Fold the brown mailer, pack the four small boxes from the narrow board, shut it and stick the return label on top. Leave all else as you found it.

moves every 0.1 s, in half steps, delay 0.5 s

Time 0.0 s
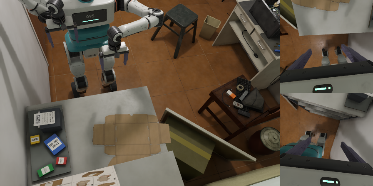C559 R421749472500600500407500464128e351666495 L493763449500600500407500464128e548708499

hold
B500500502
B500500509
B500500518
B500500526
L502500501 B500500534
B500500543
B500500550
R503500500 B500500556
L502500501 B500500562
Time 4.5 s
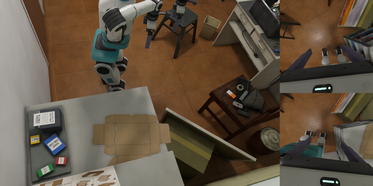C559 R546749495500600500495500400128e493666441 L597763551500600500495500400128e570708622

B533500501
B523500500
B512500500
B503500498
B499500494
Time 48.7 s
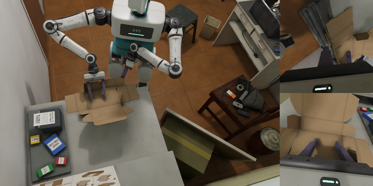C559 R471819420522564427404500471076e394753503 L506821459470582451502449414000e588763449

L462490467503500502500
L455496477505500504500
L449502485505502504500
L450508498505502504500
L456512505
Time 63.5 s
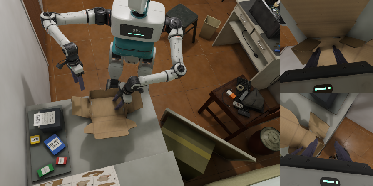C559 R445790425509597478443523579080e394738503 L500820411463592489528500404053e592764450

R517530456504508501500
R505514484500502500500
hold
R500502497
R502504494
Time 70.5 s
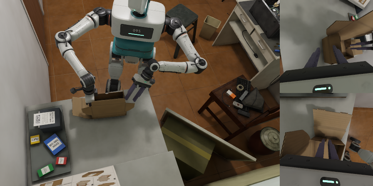C559 R463808402501600493482507598015e420740469 L520800412457576451419444485054e623758458

L487514498504500461496
L496514499504500461500
R498516503 L501514498504498464492
L503518500502498470500
L503522500499500474491
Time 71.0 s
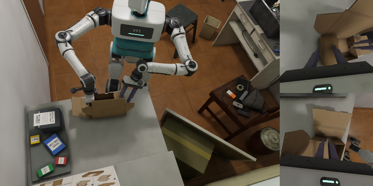C559 R463808402501600493482507598015e420740469 L510805411469583453411458484054e605755450

L503524500499500482500
L503526500498500489494
L506522499499500494500
L506520499501500498491
L510514500
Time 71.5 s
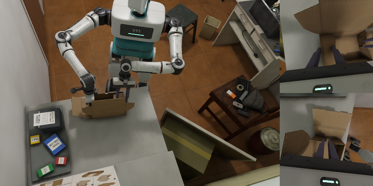C559 R463808402501600493482507598015e420740469 L509808411499589455402490482047e584748447

R496516502 L507510500502502501488
L510506500500500500500
L510506500500500500490
L512506501501500498490
L513506502502500497491
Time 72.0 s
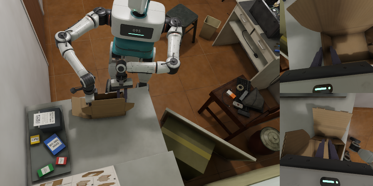C559 R463808402501600493482507598015e420740469 L510813411509588454402500482028e579749448

L512508501502500494492
L510510500502500494493
L510510500502500494493
L507510500502500494494
R499514502 L507510500502502494494
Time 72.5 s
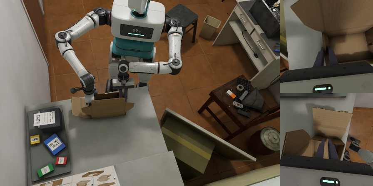C559 R463808402501600493482507598015e420740469 L512813411506588453402497482017e583749447

L506510499504500495495
L506510499502500497500
hold
hold
L503520500503500500506
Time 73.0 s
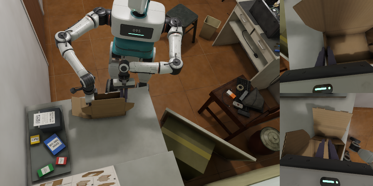C559 R463808402501600493482507598015e420740469 L513812411507588453402498482009e583749447

L501530498
L501536498
R496516502 L501540498
L501538498503502500506
L500542500
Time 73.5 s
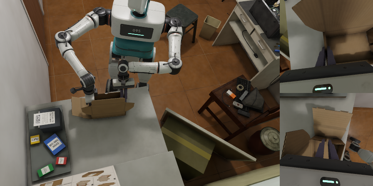C559 R463808402501600493482507598015e420740469 L513812412508588453402500482008e582749447

L501536498
L501534498
L501530498
L501530498
L501530498
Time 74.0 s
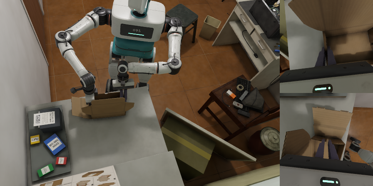C559 R463808402501600493482507598015e420740469 L513815411509588453402500482010e581750448

L503532500
R497514500 L503532500
L503530500
L503530500
hold
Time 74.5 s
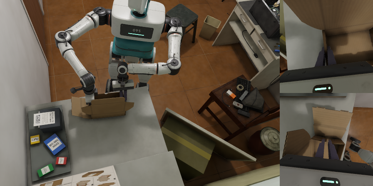C559 R463808402501600493482507598015e420740469 L513817411509588453402500482010e581751448

L503516500
L503506500
L503504500502500501500
hold
L503502500
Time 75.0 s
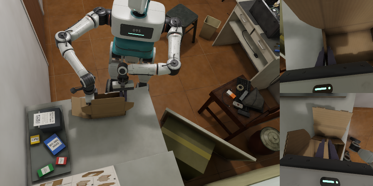C559 R463809402501600493482507598015e420740469 L513819411509588453402500482010e581752448

hold
R496508502502500501540 L503502500503500500490
R495478506502500501540
R493444512502500501540
R496424519498500499540
R493422527498500499540 L505504504
R491426533497500500540 L525504513500496500500
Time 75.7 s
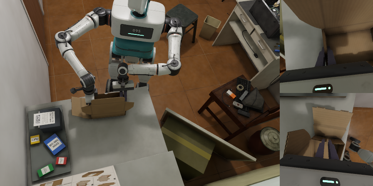C559 R463809402501600494482507598015e420740469 L513819411508588453402500482009e582752448

R491432533496504499460 L551504525502492501500
R486452519496522492460 L566502528502490501500
R480476503496542485460e473492527 L565502530503490500500
R476488495497554480460 L554502525503492500500
R475488494497556480471 L542502521503494500500
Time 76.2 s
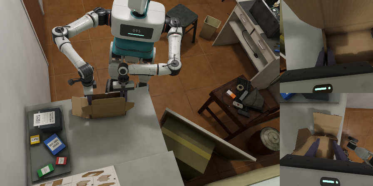C559 R461792407501600492482508598066e417734472 L514819412508588453402500482009e582752448

R475486494496554482500 L525502513
R475486494496554482500 L509504504
R476488492497554480500 L503504500500498500500
R475492490497554480500
R479508482500552480500
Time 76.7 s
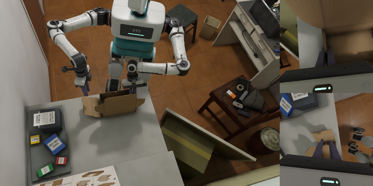C559 R456782410509599486516512598034e409730480 L529819419511588454403500475009e595751448

R481526471501552478500
R484540464502552477500
R486548458503552475500e496520502
R488558459502550474500e495520504 L498502499
R494566464503546472500
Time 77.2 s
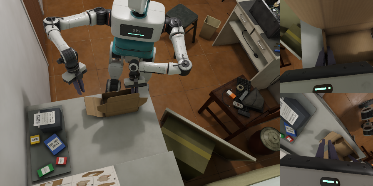C559 R449779408517596476565508576014e403732488 L532819420512588454404500474009e598751449

R508574479504530474500
R522578494504514478500
R523564502505506484500
R518546506504502488500
R510524503
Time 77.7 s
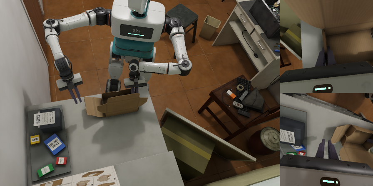C559 R445792398525591468592487536014e401737489 L532819420512588454404500473009e598751448

R504508501498498499500
hold
R500500500
hold
L500502500
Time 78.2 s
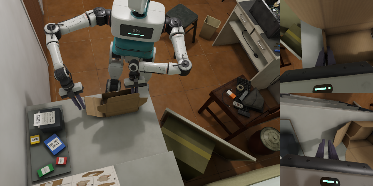C559 R450809397537587469592470525014e400746489 L532819420513588454404500473009e598751448

R500498500
R502496501
hold
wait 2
R511496505502502494500
R526488512503502490508
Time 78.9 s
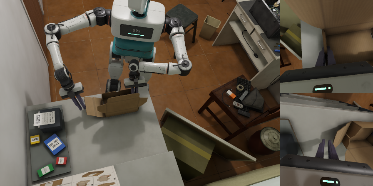C559 R450809397537587468592470526014e400746489 L532819420512588454404500473009e598751448

R535476513506500482500
R539470514509500474526
R539478511508500471500
R537488510508500471540
R539492511505500479522
R543490512504500488500
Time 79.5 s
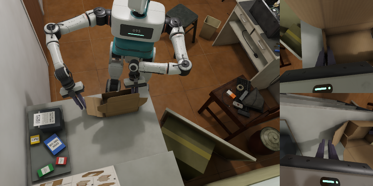C559 R453807398540586468591466525014e400746490 L532819420512588454404500473009e598751448

R549488514
R554490515
R548496513498500503500
R541506512498500506500e504486491
R536514512497498510500e508486489
